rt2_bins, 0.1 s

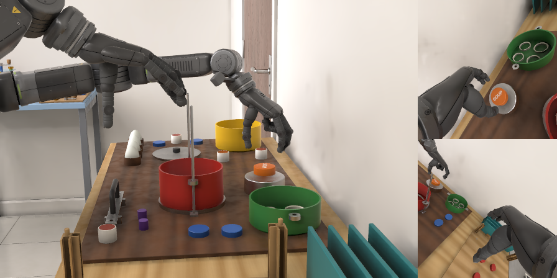R 469 -261 301, 25 5 -97, 95 17 26, 96, tips 15 -12 123, 21 106 124, 4 106 125, -13 107 122, -28 104 102. L 746 144 128, 0 0 -100, -87 50 0, 68, tips 15 -6 124, 24 -89 126, 6 -89 125, -10 -40 66, -21 -39 60. Base. Camera 496 -1108 456, 9 97 -24, 100 -9 -2

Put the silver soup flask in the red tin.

0 128 128 128 128 128 128 0 128 128 128 128 128 128 128 128 128 128 128 128 128 128 128 128 128 125 128 128 128 74 128 128 128 128 128 128 128 128 128 128 128 128 128 128 128 128 128 128
